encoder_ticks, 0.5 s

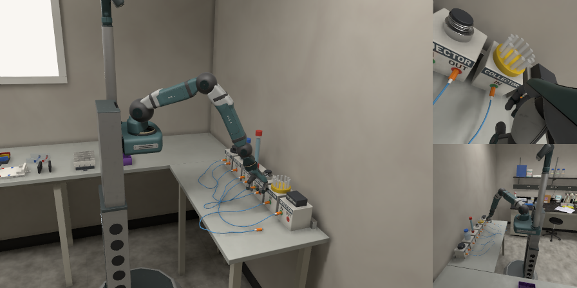R joints 30 58 96 1 -6, 558 -273 115, -20 5 -98, 88 -42 -20, 15, tips 17 26 106, 17 68 107, 6 44 74. Torso joints 859. Camera -189 -1581 897, 35 87 -34, 93 -36 4
2389,2704,3136,2062,1985,15,17,26,106,17,68,107,6,44,74,859

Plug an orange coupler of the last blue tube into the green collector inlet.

2404,2765,3095,2037,2471,15,17,25,106,17,68,107,6,44,74,859
